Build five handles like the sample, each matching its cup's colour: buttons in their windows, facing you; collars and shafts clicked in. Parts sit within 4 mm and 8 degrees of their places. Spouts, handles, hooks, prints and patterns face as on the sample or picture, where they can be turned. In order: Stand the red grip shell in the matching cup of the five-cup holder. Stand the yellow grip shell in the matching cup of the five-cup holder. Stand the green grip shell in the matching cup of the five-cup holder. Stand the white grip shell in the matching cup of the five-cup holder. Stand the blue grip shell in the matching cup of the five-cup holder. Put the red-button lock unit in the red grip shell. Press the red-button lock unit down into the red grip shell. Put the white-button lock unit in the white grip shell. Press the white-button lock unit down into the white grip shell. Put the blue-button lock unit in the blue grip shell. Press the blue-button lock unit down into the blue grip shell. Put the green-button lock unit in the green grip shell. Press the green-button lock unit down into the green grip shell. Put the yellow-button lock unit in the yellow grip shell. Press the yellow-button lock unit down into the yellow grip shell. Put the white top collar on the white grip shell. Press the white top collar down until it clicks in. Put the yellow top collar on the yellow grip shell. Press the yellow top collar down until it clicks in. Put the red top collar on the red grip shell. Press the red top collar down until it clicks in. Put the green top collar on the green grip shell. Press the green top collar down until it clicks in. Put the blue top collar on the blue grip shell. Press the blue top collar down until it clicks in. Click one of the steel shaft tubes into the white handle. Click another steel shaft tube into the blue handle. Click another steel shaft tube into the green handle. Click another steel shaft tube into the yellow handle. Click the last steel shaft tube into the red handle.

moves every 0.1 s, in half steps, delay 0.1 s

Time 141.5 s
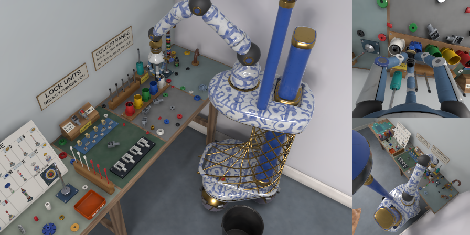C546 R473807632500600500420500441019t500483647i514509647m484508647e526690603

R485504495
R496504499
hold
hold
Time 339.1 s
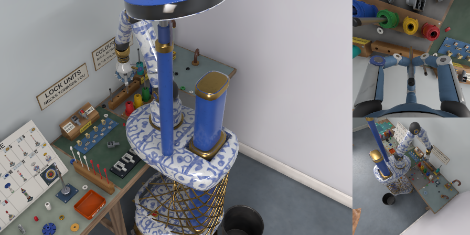C546 R438800604499600500419500442004t500489631i509505632m492505632e464674561

R555484481500532498500
R540492486500524498500
R525500492498516499500
R512504497
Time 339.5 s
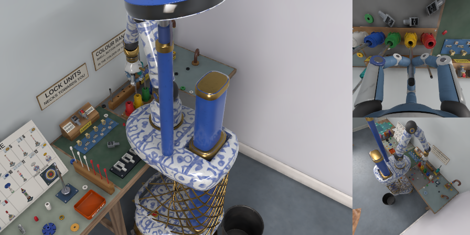C546 R447798601500600500409500458004t500489631i509505632m492505632e468671557

R504504499
hold
hold
hold
hold
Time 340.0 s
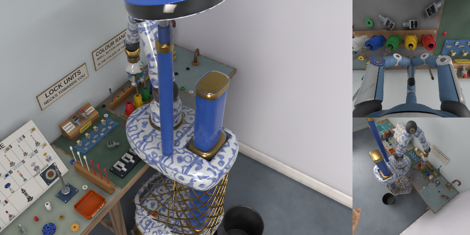C546 R448799601500600500409500459004t500489631i509505632m492505632e468671557

hold
R500502502t500512492i484491487m516491486
R499504504t500514489i482489483m518490482
R497506503i481489483m519489482
R498508500
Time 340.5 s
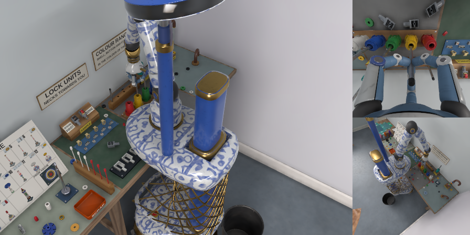C546 R448800601500600499409500459004t500490631i509505632m492505632e467672558

R500510500
R500510502
R500510500
R500510500
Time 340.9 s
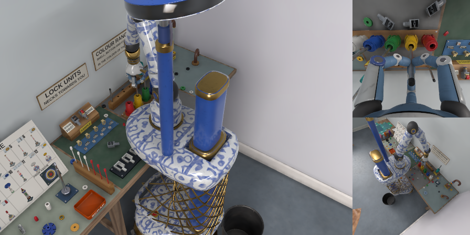C546 R447802601500600500409500459004t500490631i509505632m492505632e467672559

R500510500
R500510500
R500510500
R500510500
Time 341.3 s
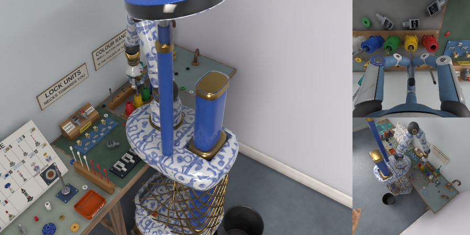C546 R447804601500600500409500459004t500490631i509505632m492505632e466673561

R500512500
R502510500
R500510500
R500510500
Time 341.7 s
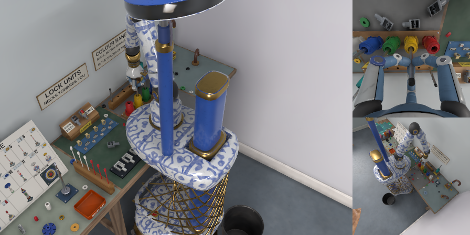C546 R448807601500600500409500459004t500490631i509505632m492505632e465674563

R500510500
R500510500
R500510500
R500510500
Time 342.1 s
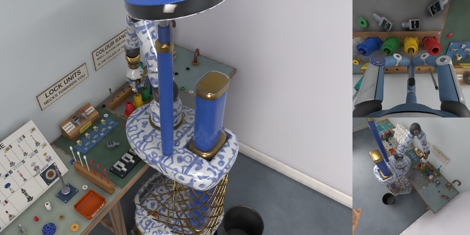C546 R447809601500600500409500459004t500490631i509505632m492505632e463676565

R500510500
R500510500
R500510500
R500512500
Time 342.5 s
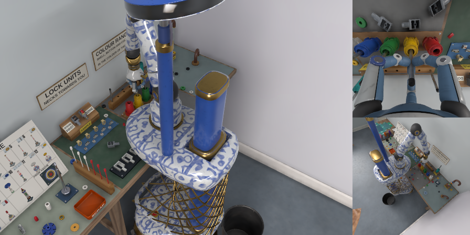C546 R447811601500600499409500459004t500490631i509505632m492505632e463677566

R500516500
R500520500
R500524500
R500526500
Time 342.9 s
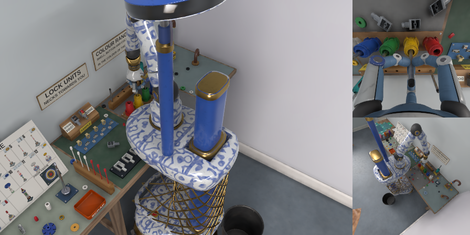C546 R447811601500600500409500459004t500489630i509505631m492505631e463677567

R502528500
hold
R498500500500500500500
Rt500514493m519489485
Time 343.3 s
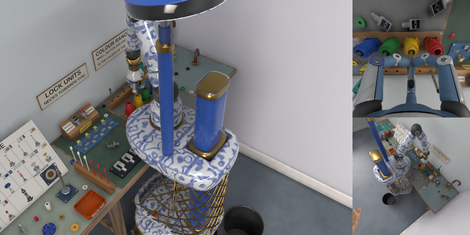C546 R448811601500600500409500459005t500489629i510505630m492505630e463677567

hold
Rt500514490i480489483m519489482
hold
hold
R501496498
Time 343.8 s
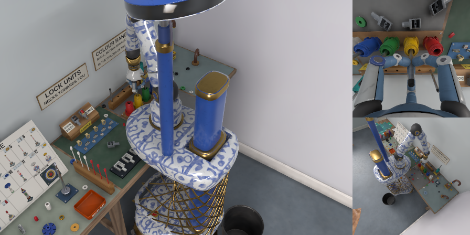C546 R447811601500600500409500459004t500490631i509505631m492505631e463677566

R501488498
R502488500
hold
R500498500
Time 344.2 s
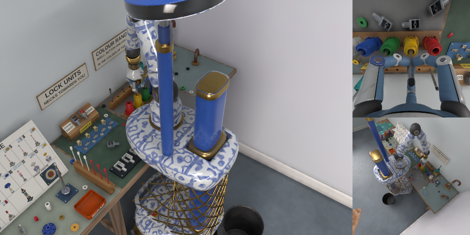C546 R448809601500600500409500459004t500489631i509505631m492505632e464676565

hold
hold
hold
R500508500
R500516500
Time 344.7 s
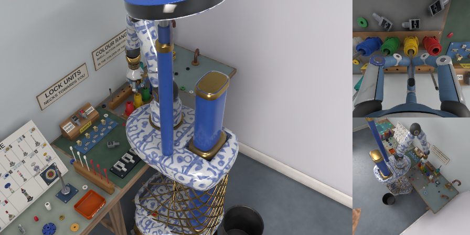C546 R448809601500600500409500459004t500489631i509505631m492505632e464676565

hold
hold
R500504500
hold
R500500500
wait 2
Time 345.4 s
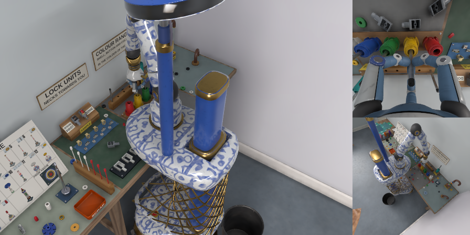C546 R448811601500600500409500459004t500489631i509505631m492505632e463677566

hold
R500500500
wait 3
Rt500513490i481489483m519490483
Rt500507496i490494493m510495493
Rt500499500i499500500m501500500
Ri501500500m499500500
Rt500498500i502501500m498501500
Rt500498500m498501500
Rt500497500i503502500m497502500
Rt500493500i506504500m493504500
Rt500495501
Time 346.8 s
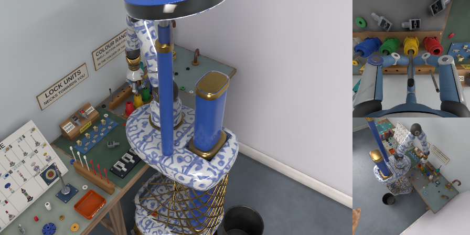C546 R448811601500600500409500459012t500485631i512507632m489506632e463677566

Ri504502501m495503501
Rt500499501i502501501
R500496500
R500490500
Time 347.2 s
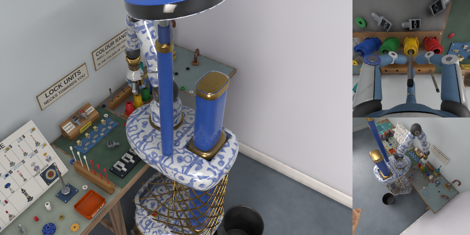C546 R448811601500600500409500459023t500481633i517509632m483510633e463676566

R500470500
R500446500
R486438510500506500500
R465450527500516500500
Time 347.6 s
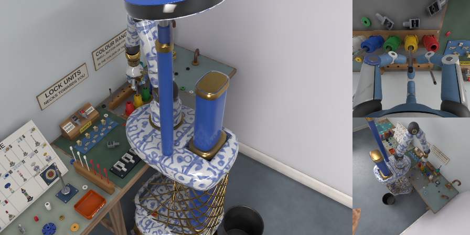C546 R447801602500600500408500460023t500480633i517510633m483510633e467672559

R442474541498526499500
R422498545498534499500
R412512527500540500500
R408520502502542501500
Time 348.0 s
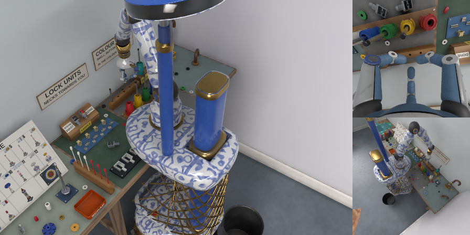C546 R431799610501600499401501484023t500480633i517510633m483510633e458677562

R416520477502540501500
R429520460500534502500
R447518459500526502500
R463516468500518500500
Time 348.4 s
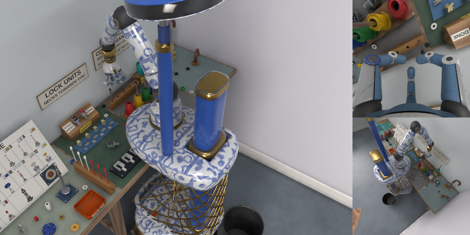C546 R417803604500600500400500508023t500480633i517510633m483510633e449680560

R479512480500510500500
R489508490
R497504497
hold
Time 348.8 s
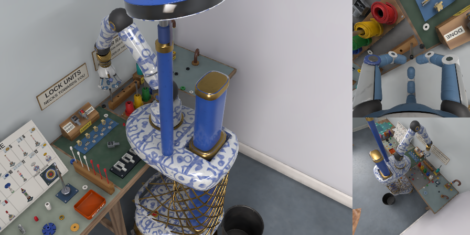C546 R412805601501600500401501514023t500480633i517510633m483510633e445682558

hold
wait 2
R500514500
R500530498
R500544498
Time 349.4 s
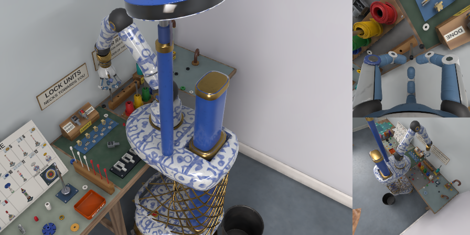C546 R412806601500600500401500514023t500480633i517510633m483510633e445682559

R500550500
R500550500
R500546500
R500534500
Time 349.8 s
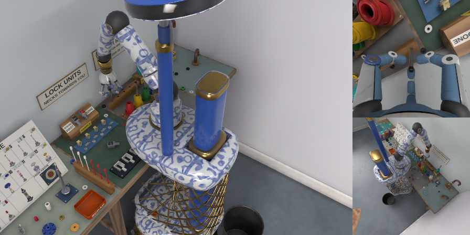C546 R412817600501600500401501514023t500480633i517510633m483510633e440688563

R500522500
hold
R500502500
hold
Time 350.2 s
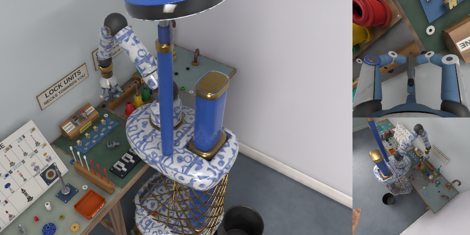C546 R412822600501600500401501514023t500480633i517510633m483510633e438691565

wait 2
Rt500506500i496498500m505498500
hold
Rt500505500i496498500m505497500
Rt500504500i496498500m505497500
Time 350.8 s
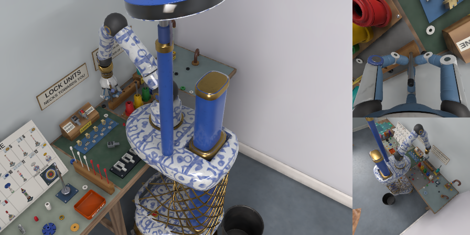C546 R412822600500600500401500514015t500486633i514508633m487508633e438691565

Rt500504500i496498500m504497500
Rt500504500i496497500m505497500
Rt500499500i496497500m501499500
Rt500501499i499499499m502499498
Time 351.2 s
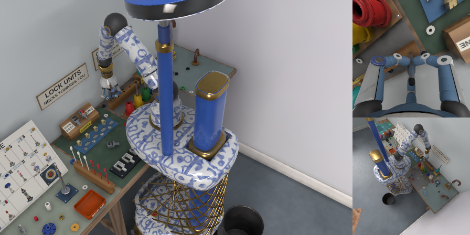C546 R412822600500600500401500514006t500489633i510506633m491506634e438691565

Rt500505497i495498496m506496495
Rt500509495i491496493m510494492
R500498500t500507495
R500494500t500506496i492495494m509495494
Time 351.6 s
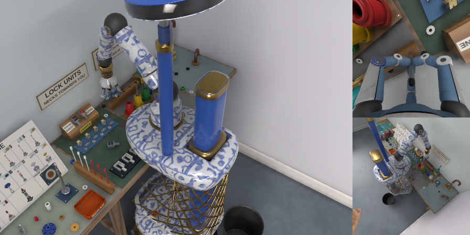C546 R412822600500600500401500514004t500490632i509505632m491505632e438691565

R500482500
R500466500
R503450497498498500500
R511436495498494500500e529460468
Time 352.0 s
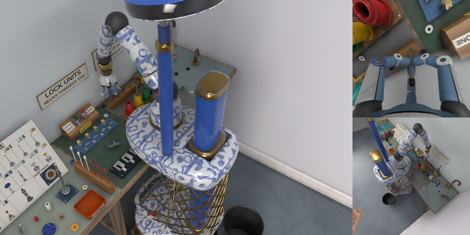C546 R412817600500600500401500514004t500490632i509505632m491505632e440689564

R528436487500484500500e539456466
R545446475500472500500m509494493
R560458467500462500500t500507495i490494492m510493492
R568466465500458500500t500508494i489494491m511493491
